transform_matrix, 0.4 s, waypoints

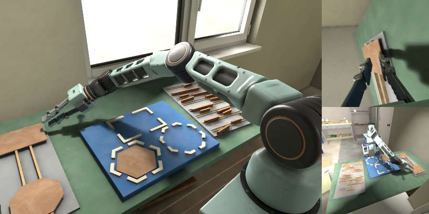R 784 223 71, 35 79 -51, -5 -53 -85, 22. Base. Camera -25 387 620, 61 -57 -55, -66 -75 4
matrix: 0.937 -0.053 0.347 0.784 -0.321 -0.529 0.785 0.223 0.142 -0.847 -0.513 0.071; gripper: 0.022
base: 0.000 0.000 0.000

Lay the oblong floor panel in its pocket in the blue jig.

matrix: 0.935 -0.051 0.350 0.785 -0.323 -0.530 0.784 0.236 0.145 -0.846 -0.512 0.042
